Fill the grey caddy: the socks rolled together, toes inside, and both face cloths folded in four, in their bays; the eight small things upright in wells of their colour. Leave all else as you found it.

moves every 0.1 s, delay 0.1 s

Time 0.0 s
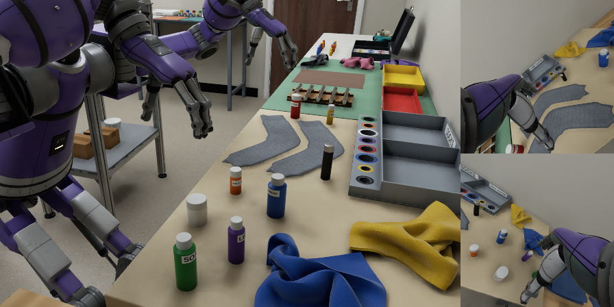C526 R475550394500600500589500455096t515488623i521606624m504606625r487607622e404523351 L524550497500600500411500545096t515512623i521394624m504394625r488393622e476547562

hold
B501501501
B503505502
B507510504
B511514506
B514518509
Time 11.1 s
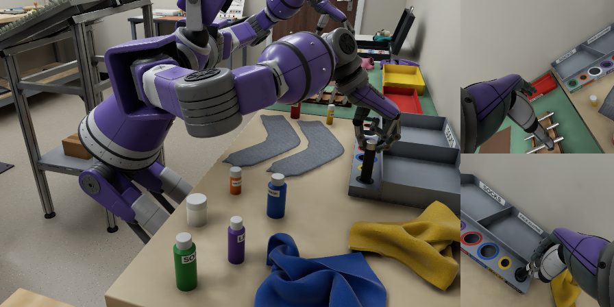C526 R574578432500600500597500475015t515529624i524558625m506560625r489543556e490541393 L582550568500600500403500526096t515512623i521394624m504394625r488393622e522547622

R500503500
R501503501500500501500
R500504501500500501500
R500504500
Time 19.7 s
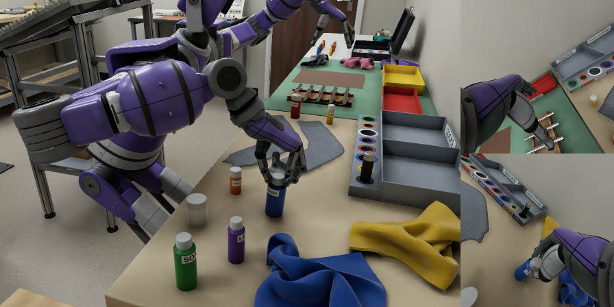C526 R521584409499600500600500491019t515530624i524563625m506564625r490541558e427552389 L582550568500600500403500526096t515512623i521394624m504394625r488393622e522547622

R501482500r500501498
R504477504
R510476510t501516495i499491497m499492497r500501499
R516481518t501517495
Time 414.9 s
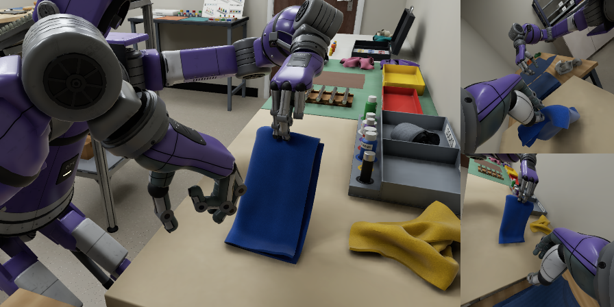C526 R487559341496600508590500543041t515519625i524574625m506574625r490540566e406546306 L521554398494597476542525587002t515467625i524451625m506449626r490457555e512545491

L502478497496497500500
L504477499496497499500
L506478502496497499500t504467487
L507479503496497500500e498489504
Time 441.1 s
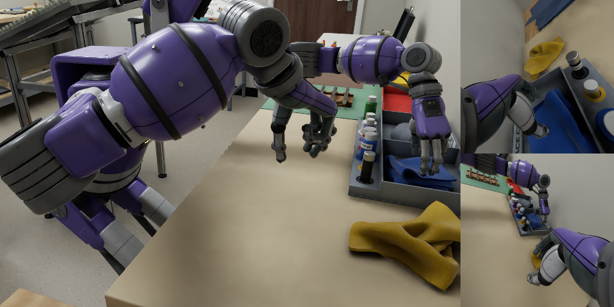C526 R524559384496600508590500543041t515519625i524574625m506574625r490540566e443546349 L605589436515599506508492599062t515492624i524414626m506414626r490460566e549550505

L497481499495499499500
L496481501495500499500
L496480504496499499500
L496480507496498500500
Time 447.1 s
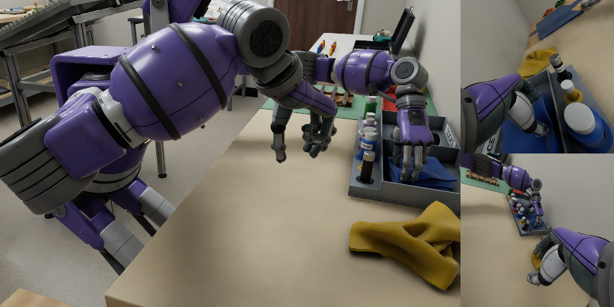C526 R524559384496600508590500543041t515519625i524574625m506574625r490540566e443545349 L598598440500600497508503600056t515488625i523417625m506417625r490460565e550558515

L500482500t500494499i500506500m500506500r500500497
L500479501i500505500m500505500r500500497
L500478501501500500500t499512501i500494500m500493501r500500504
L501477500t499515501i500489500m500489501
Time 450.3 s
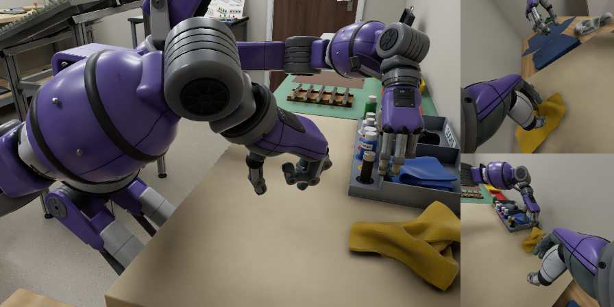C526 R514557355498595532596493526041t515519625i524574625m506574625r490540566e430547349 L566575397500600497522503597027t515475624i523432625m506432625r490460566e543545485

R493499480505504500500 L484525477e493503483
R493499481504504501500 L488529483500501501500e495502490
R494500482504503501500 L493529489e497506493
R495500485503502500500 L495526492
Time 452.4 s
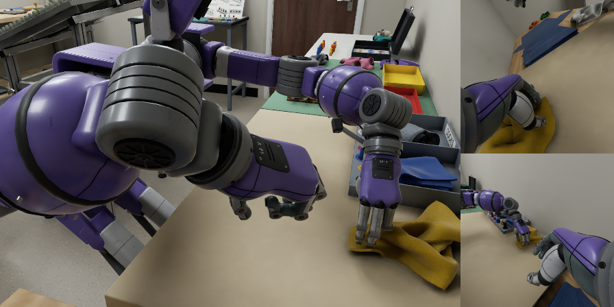C526 R509556342500590543598491518041t515519625i524574625m506574625r490540566e430548349 L558600386499600498523503597027t515475624i523432625m506432625r490460566e539553477

L500502501
L500502500
hold
hold
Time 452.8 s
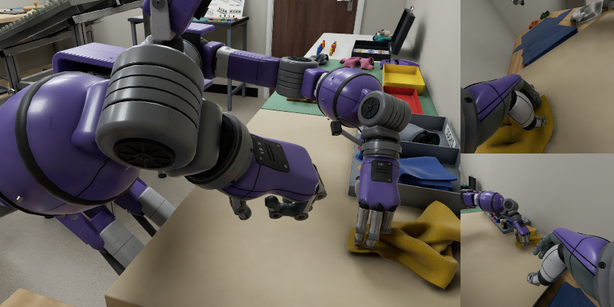C526 R509556342500590543598491518041t515519625i524574625m506574625r490540566e430548349 L558601386499600498523503597027t515475624i523432625m506432625r490460566e539554478

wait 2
L500501500
L500503500
L500503500
L500503500
L500503500
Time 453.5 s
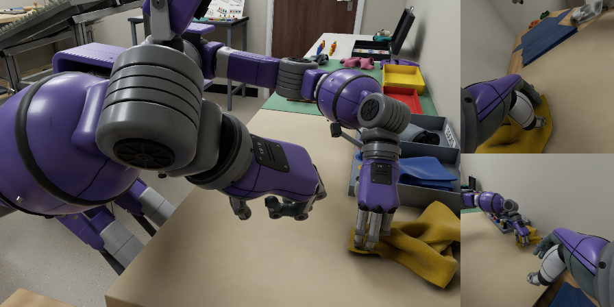C526 R509556342500590543598491518041t515519625i524574625m506574625r490540566e430548349 L558602386499600498523502597027t515475624i523432625m506432625r490460566e539555477

L500503500
L500503500
L500503500
hold
L500503500
Li501500500
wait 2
Lt500495500i500505500m500504500
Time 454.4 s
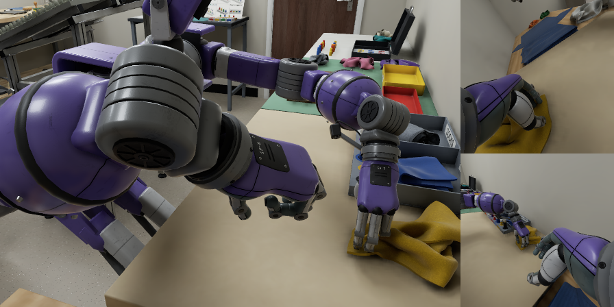C526 R509556342500590543598491518041t515519625i524574625m506574625r490540566e430548349 L558602386499600498523502597027t515474624i524432625m506432625r490460566e539555477

hold
Li500505500m500504500
Lt500496500i500505500m500504500
Lt500496500i500505500m500504500
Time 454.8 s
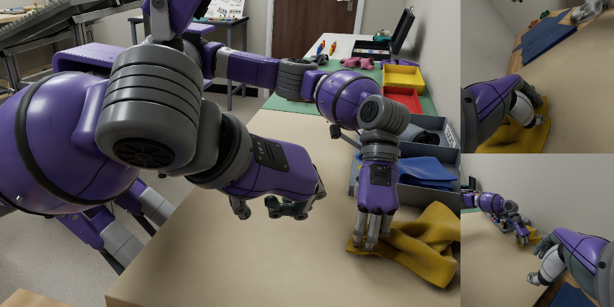C526 R509556342500590543598491518041t515519625i524574625m506574625r490540566e430548349 L558602386499600498523502597018t515471624i524437625m506436625r490460566e539555477

Lt500495500i499505500m500505500
L501504500t500495500i499506500m500505500
Lt500494500i500506500m500505500
L500503500t500494500i500506500m500505500
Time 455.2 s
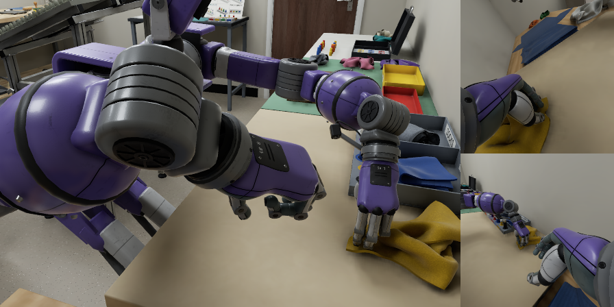C526 R509556342500590543598491518041t515519625i524574625m506574625r490540566e430548349 L558602385499600498523503597009t515467625i524443626m506442625r490460566e539555477

Lt500493500i500507500m500505500
Lt501493500i500507499m500505500
Lt501491499i499507498m500506500
Lt501496499m500506500
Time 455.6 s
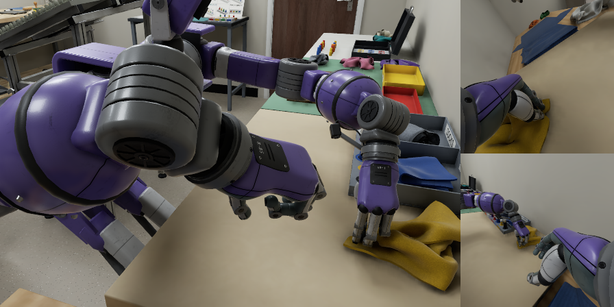C526 R509556342500590543598491518041t515519625i524574625m506574625r490540566e430548349 L558602386499600498523503597000t514462626i524451625m506448626r490460566e539555477

L501503500t501494498i499502499m500502499
Lt501484495i498506498m499506496r500500498
Lt503473489i497509496m499510493r500500497
Lt504468485i496512494m498513492r500500497
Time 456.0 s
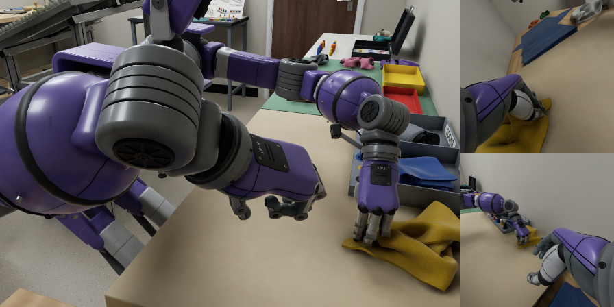C526 R509556342500590543598491518041t515519625i524574625m506574625r490540566e430548349 L558602386499600498523502597000t514459625i523454624m506450625r490460565e539555477

L500503500m498512493r500500497
Lr500500497
Lr500500497
L500503500r500500497
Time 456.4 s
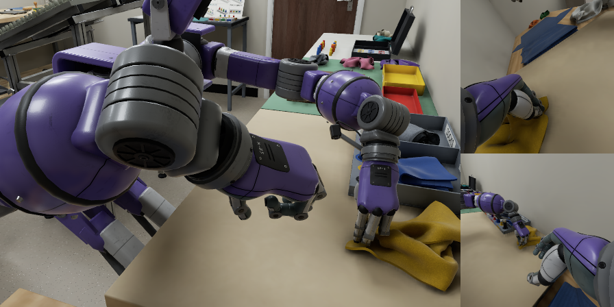C526 R509556342500590543598491518041t515519625i524574625m506574625r490540566e430548349 L558603385499600498523503597000t514455624i522452625m507452624r490460561e539555477

Lr500499497
Lr500499497
hold
Lr500499498
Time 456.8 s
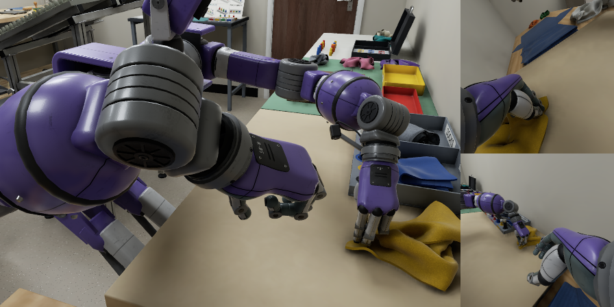C526 R509556342500590543598491518041t515519625i524574625m506574625r490540566e430548349 L558603385499600497523503597000t515456624i523452625m507452624r490458556e539555477

hold
Lr500498499
L500504500
hold
L500503500
L501503500500500500500
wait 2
L500500500
L500499501
L500496501
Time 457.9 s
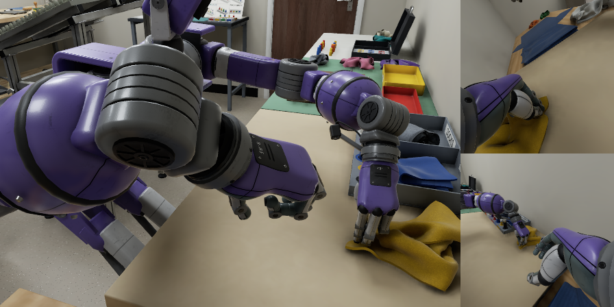C526 R509556342500590543598491518041t515519625i524574625m506574625r490540566e430548349 L558602385499600497523503597000t515456624i523452625m507452624r490457556e539555478

L500492500
L500489500
L500487500
L500486501i496515493
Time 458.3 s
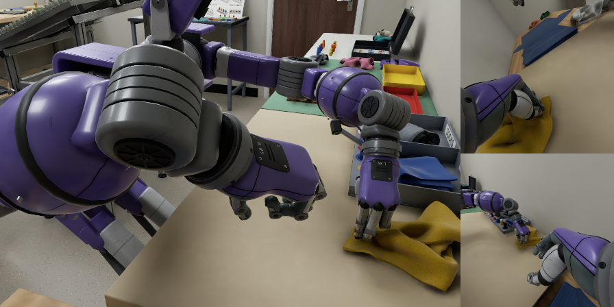C526 R509556342500590543598491518041t515519625i524574625m506574625r490540566e430548349 L558600386499600497523503597000t515455624i523452625m507452624r490457556e539554478

L500487501
L500489500
L500491500
L500494500t500501500i499498500m499498501r500501502
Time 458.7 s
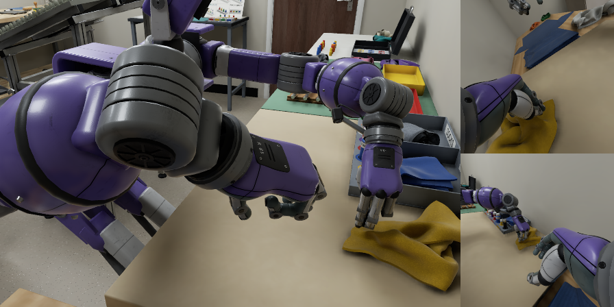C526 R509556342500590543598491518041t515519625i524574625m506574625r490540566e430548349 L558594386499600497523503597000t516455624i524452625m507452624r490457556e540551478

L501496500i500497500r500502505
Lt501493497i499502499m499501500
Lt502490495i499504498m499503498r500499498
Lt501498499i499501500m499500500r500499497
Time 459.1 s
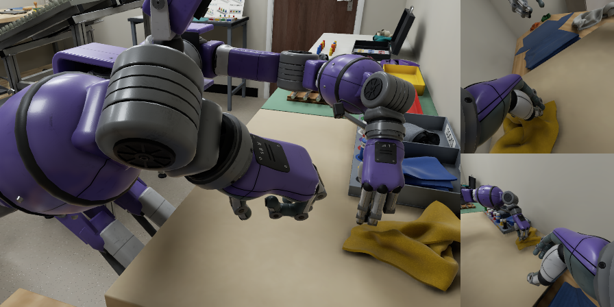C526 R509556342500590543598491518041t515519625i524574625m506574625r490540566e430548349 L558592386499600497523503597000t516455624i525450625m506450625r490459560e539550478

Li499501500r500499498
L500500500500501500500i500501500m500499501r500500501
L500500501501502500500t500505500i501495500m500493501r500501503
L499500501501503499500t500517501i501484501m500483502r500502506
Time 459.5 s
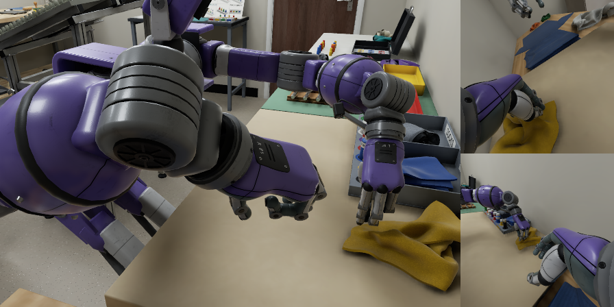C526 R509556342500590543598491518041t515519625i524574625m506574625r490540566e430548349 L558592386499600497524503597000t515456624i525449626m505450625r490457557e539550477

L500500502501505499500t500525500i502480501m500476501r500502507
L500501503501506500500t500520500i499483500m501482500
L500501503501506500500i499490499r500500503
L500501502501506500500i498495499
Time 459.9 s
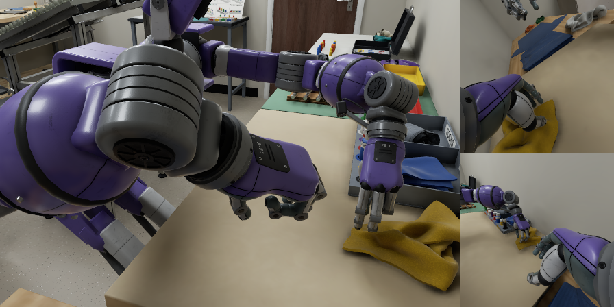C526 R509556342500590543598491518041t515519625i524574625m506574625r490540566e430548349 L558592387500600499532501595037t515480624i525428626m506426626r490460565e538550475

L500501502501505500500
L500501501501503499500
Lt500499501m500501500
hold
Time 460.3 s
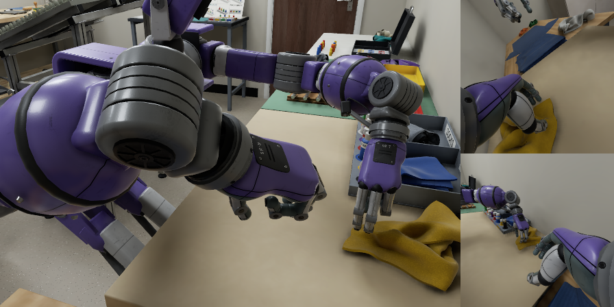C526 R509556342500590543598491518041t515519625i524574625m506574625r490540566e430548349 L558593388501600500537500593042t515482624i524425625m506425626r490460566e537550474

Li500501500
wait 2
L500501500
L500504500
L500507500
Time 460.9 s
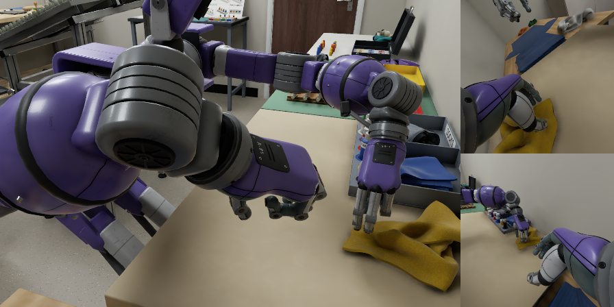C526 R509556342500590543598491518041t515519625i524574625m506574625r490540566e430548349 L558593388501600500537499593040t515481625i524426625m506426626r490460566e537550474

L500509500500500501500
L500510500
L500511500
L500511500
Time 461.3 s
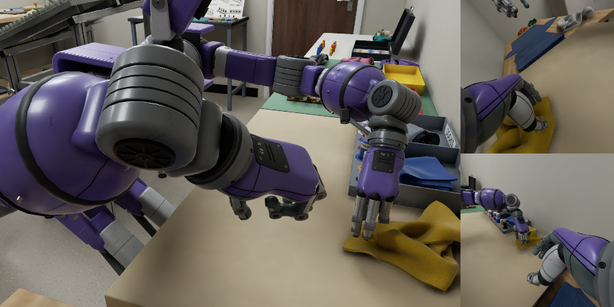C526 R509556342500590543598491518041t515519625i524574625m506574625r490540566e430548349 L558597388500600500537500593040t515481625i524426625m506426626r490460566e537552474

L500509500
L501506500
L501503500499500500500
L500501500
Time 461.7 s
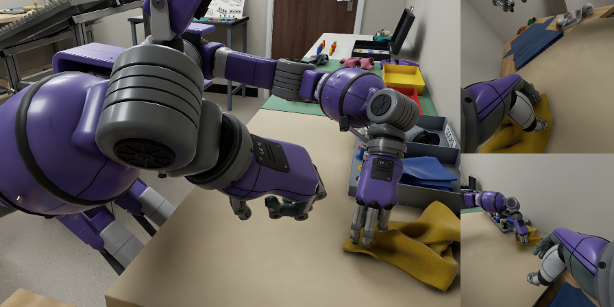C526 R509556342500590543598491518041t515519625i524574625m506574625r490540566e430548349 L558600388500600500537500593040t515481625i524426625m506426626r490460566e537555474

hold
hold
L500501500
L500503500
L500504500
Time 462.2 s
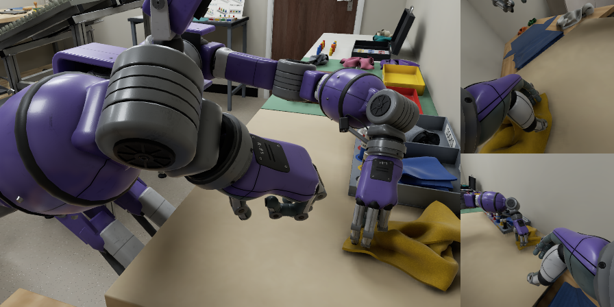C526 R509556342500590543598491518041t515519625i524574625m506574625r490540566e430548349 L558601388500600500537500593040t515481625i524426625m506426626r490460566e537555474

L500504500
L500504500
L500504500
L500504500
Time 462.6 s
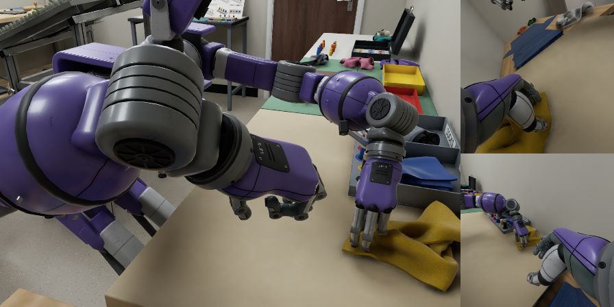C526 R509556342500590543598491518041t515519625i524574625m506574625r490540566e430548349 L558602388500600500537501593040t515481625i524426625m506426626r490460566e537556474

L500505500i500499500m501500500
hold
Lt500500499
Lm500499500
hold
Lt499499500
